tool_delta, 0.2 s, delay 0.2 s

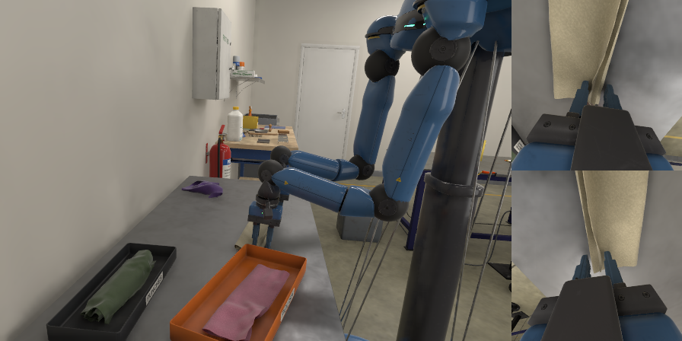R 88 446 1105, -5 100 1, -98 -5 17, 29. L 43 453 897, -6 100 1, 98 6 -19, 31. Base. Camera 469, 1 24 97, 100 -5 0

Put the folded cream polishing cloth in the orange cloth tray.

R500497504 L500500500 B500500500
